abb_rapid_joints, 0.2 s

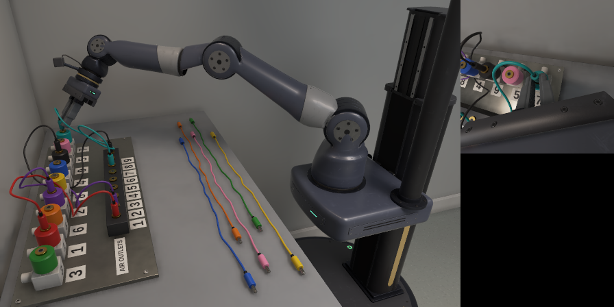R joints 29 69 15 34 72 -59, 774 -261 97, 58 28 -76, 44 -90 1, 11. Torso joints 354. Base. Camera 625 751 498, -27 -84 -48, -95 31 0
MoveAbsJ [29.0,69.3,15.4,33.8,72.5,-59.1], vmax, fine, tool0;
g_MoveTo 10.8;
Set_torso [353.8];
Set_base [0.0,0.0,0.0];

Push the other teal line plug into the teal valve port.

MoveAbsJ [28.9,69.7,17.4,33.8,70.6,-60.3], vmax, fine, tool0;
g_MoveTo 0.0;
Set_base [0.0,0.2,0.0];
